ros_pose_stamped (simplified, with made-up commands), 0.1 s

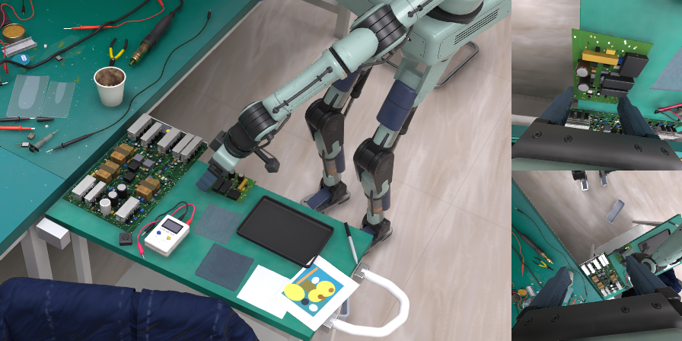R 426 -49 398, 0 0 -100, 0 100 0, 94. L 584 56 15, 20 -39 -90, 92 38 4, 74. Camera 1401 1055 1402, -47 -50 -73, -77 64 6
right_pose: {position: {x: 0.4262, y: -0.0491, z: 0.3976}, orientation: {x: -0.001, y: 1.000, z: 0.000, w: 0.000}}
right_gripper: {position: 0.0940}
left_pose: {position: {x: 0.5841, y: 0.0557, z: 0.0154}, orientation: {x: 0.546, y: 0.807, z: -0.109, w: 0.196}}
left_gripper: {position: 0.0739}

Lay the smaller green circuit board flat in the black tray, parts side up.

right_pose: {position: {x: 0.4267, y: -0.0491, z: 0.3976}, orientation: {x: -0.001, y: 1.000, z: 0.000, w: 0.000}}
left_pose: {position: {x: 0.5824, y: 0.0548, z: 0.0154}, orientation: {x: 0.545, y: 0.808, z: -0.113, w: 0.193}}
left_gripper: {position: 0.0639}
